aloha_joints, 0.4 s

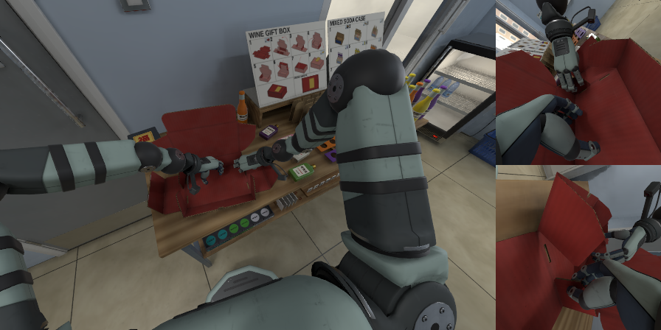R joints 132 7 -7 113 -42 6 -104, 516 -127 841, 53 -1 -84, 2 100 0, 3, tips 18 39 102, 22 49 103, 3 62 105, -11 62 102. L joints 119 22 51 107 23 -1 -66, 493 5 858, 5 1 -100, -48 88 -1, 50, tips 13 -8 104, 18 -69 105, 4 -74 105, -10 -72 102. Torso joints 642. Base. Camera 127 -22 1368, 59 -17 -79, -28 -96 0
[2.081, 0.389, 0.895, 1.864, 0.397, -0.017, -1.149, 0.63, 0.013, -0.008, 0.104, 0.018, -0.069, 0.105, 0.004, -0.074, 0.105, -0.010, -0.072, 0.102, 2.309, 0.114, -0.114, 1.978, -0.731, 0.110, -1.819, 0.04, 0.018, 0.039, 0.102, 0.022, 0.049, 0.103, 0.003, 0.062, 0.105, -0.011, 0.062, 0.102, 0.642, 0.000, 0.000, 0.000]

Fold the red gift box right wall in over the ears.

[2.272, 0.584, 0.879, 2.037, 0.382, -0.134, -1.424, 0.47, 0.013, -0.014, 0.105, 0.018, -0.063, 0.105, 0.004, -0.066, 0.105, -0.010, -0.064, 0.102, 2.304, 0.112, -0.113, 1.972, -0.728, 0.109, -1.818, 0.00, 0.021, 0.060, 0.089, 0.017, 0.032, 0.095, 0.003, 0.062, 0.105, -0.011, 0.062, 0.102, 0.641, 0.000, 0.000, 0.000]
